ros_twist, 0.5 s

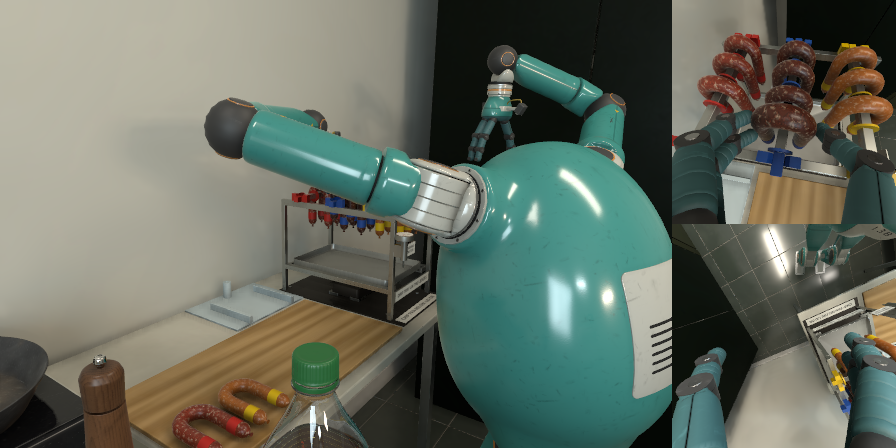R 330 -278 403, 0 0 -100, 0 100 0, 126, tips 0 -75 146, 12 74 147, -12 74 147. L 512 80 315, 38 -63 -68, -87 -49 -4, 64, tips 0 42 145, 12 -41 146, -12 -37 146. Base. Camera -476 757 504, 81 -54 -23, -55 -83 1

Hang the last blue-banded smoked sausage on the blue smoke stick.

right_twist: {linear: {x: 0.000, y: 0.000, z: 0.000}, angular: {x: 0.00, y: 0.00, z: 0.00}}
right_gripper: {position: 0.126}
right_thumb: {thumb_x: 0.000, thumb_y: 0.000, thumb_z: 0.000}
right_index: {index_x: 0.000, index_y: 0.000, index_z: 0.000}
right_middle: {middle_x: 0.000, middle_y: 0.000, middle_z: 0.000}
left_twist: {linear: {x: 0.001, y: 0.000, z: -0.061}, angular: {x: 0.00, y: 0.00, z: 0.00}}
left_gripper: {position: 0.049}
left_thumb: {thumb_x: 0.000, thumb_y: 0.000, thumb_z: 0.000}
left_index: {index_x: 0.000, index_y: 0.000, index_z: 0.000}
left_middle: {middle_x: 0.000, middle_y: 0.000, middle_z: 0.000}
cmd_vel: {linear: {x: 0.000, y: 0.000}, angular: {z: 0.000}}
